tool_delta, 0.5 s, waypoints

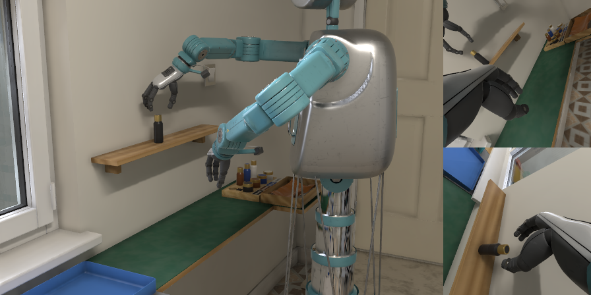R -204 242 1773, -20 93 32, -85 0 -53, 56, tips 15 11 124, 21 82 125, 4 82 125. L -17 435 1547, -10 97 24, 36 26 -90, 26, tips 15 -27 124, 21 -67 125, 4 -68 125. Base. Camera 678, 0 21 98, 100 1 0

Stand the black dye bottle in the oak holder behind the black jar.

R500501504500500500489t500506500i500495500m500495500 L500500500500500500501t500500500i500500500m500500500 B500500500
